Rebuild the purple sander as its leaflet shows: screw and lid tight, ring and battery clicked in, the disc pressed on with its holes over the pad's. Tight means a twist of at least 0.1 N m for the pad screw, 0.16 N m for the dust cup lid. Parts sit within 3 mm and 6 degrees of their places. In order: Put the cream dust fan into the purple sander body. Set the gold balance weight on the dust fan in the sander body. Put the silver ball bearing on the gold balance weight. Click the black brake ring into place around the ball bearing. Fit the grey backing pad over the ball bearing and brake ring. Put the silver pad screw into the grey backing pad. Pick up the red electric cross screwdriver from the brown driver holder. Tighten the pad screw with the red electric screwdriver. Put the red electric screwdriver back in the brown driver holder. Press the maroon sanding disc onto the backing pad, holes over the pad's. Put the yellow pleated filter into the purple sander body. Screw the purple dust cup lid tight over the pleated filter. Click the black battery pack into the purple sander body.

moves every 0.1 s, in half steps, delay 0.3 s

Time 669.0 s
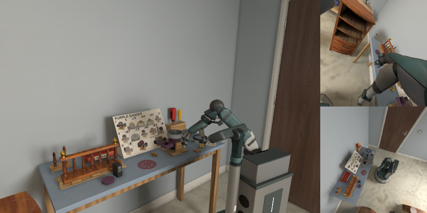C514 R554613508500600500401500490096t515488623i521606624m504606625e638630521

hold
Rm500498500
Ri498500500m500481499
Ri496500500m500456485
Ri495500500m501446462
Rm502460457
Ri498500500m502484470
Rm501496488
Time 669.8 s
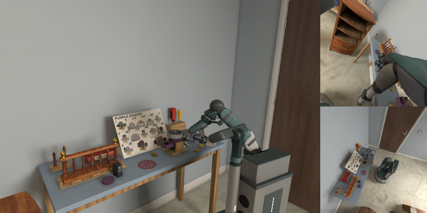C514 R554613509500600500401500490085t515488623i518605624m504571616e638630521

Rm500499494
Rm500500495
R500498500
R500492500e500492500
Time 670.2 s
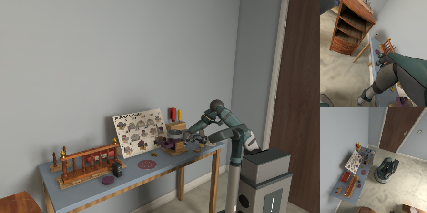C514 R554613509500600500401500490072t515488623i516605624m506544579e638630521

R500484500e500484500
R500476500e503476500
R500470500e503470500
R500464500e503462500
